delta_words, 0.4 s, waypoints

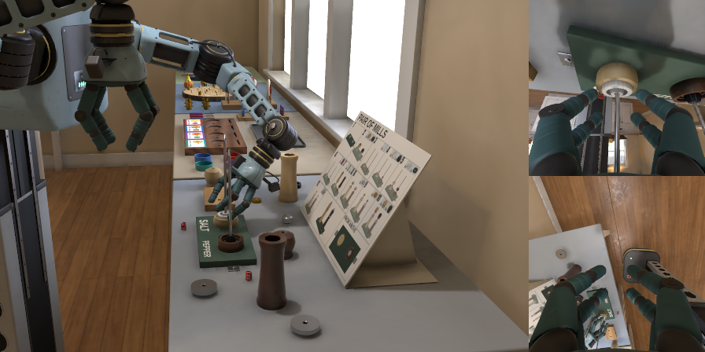R -209 201 795, 0 100 0, -100 0 5, 27, tips 18 -22 132, 19 21 131, -19 21 131, -19 -21 131. L -95 478 1240, -62 75 -24, 37 0 -93, 49, tips 19 33 131, 19 -33 131, -19 -28 130, -19 28 130. Base. Camera 542, 0 31 95, 100 -1 0

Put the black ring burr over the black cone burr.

R right 0 tipaway 0t500499500i500500501m500499500r500500499 L right 4 up 6 away 2 close 1t500500500i500500500m500495501r500505501 B500500500
